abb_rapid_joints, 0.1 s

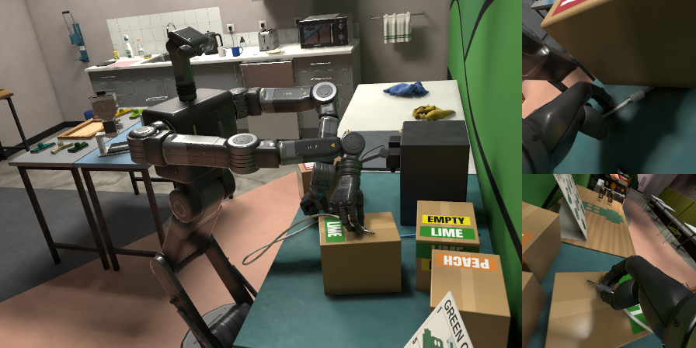R joints 86 -16 -87 24 43 -101 129, 638 -46 189, 28 -5 -96, 4 -100 6, 11, tips 15 33 124, 23 58 125, 6 59 125, -10 43 56, -22 42 51. L joints 92 26 -126 95 -72 77 54, 363 189 20, 20 12 -97, 97 -18 18, 32, tips 15 -23 125, 24 -70 125, 6 -70 125, -10 -40 66, -21 -39 60. Torso joints 372. Base. Camera 1151 -980 857, -61 68 -42, 78 62 -13
T_ROB_R: MoveAbsJ [85.7,-16.0,-86.9,23.9,43.0,-101.0,129.0], vmax, fine, tool0;
T_ROB_R: g_MoveTo 10.8;
T_ROB_R: Set_thumb [15.2,33.0,124.3];
T_ROB_R: Set_index [23.2,58.3,125.1];
T_ROB_R: Set_middle [5.7,59.2,124.8];
T_ROB_R: Set_ring [-9.8,42.8,55.5];
T_ROB_R: Set_little [-21.8,41.6,50.9];
T_ROB_L: MoveAbsJ [92.2,26.1,-126.3,95.0,-72.4,76.5,53.6], vmax, fine, tool0;
T_ROB_L: g_MoveTo 32.2;
T_ROB_L: Set_thumb [15.0,-22.9,124.5];
T_ROB_L: Set_index [23.7,-70.1,125.2];
T_ROB_L: Set_middle [6.0,-70.2,125.1];
T_ROB_L: Set_ring [-9.9,-40.1,65.9];
T_ROB_L: Set_little [-21.4,-39.1,59.5];
Set_torso [372.3];
Set_base [0.0,0.0,0.0];

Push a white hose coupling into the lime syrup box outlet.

T_ROB_R: MoveAbsJ [85.5,-16.1,-86.9,23.6,43.1,-100.8,128.8], vmax, fine, tool0;
T_ROB_R: g_MoveTo 0.0;
T_ROB_R: Set_thumb [16.6,56.2,115.3];
T_ROB_R: Set_index [21.2,46.4,121.3];
T_ROB_R: Set_middle [5.4,48.4,119.1];
T_ROB_R: Set_ring [-10.0,42.6,55.6];
T_ROB_R: Set_little [-21.1,40.7,51.7];
T_ROB_L: MoveAbsJ [91.6,23.8,-125.4,91.3,-72.0,77.9,50.2], vmax, fine, tool0;
T_ROB_L: Set_thumb [14.6,-23.2,124.2];
T_ROB_L: Set_index [23.6,-70.1,125.2];
T_ROB_L: Set_middle [5.9,-70.3,125.1];
T_ROB_L: Set_ring [-9.9,-40.0,65.4];
T_ROB_L: Set_little [-20.7,-39.3,59.0];
Set_base [-0.1,-0.1,0.0];
